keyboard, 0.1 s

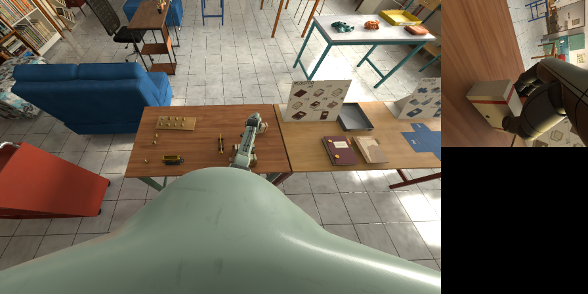R 273 856 649, 58 81 11, -19 0 98, 30, tips 19 31 148, 31 80 150, 9 80 149, -13 49 71. Base. Camera 931, 0 87 49, 100 0 0

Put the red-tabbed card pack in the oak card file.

> r6 s1 x15 thumb 0 -1 2 index -1 1 0 ring 0 1 -2
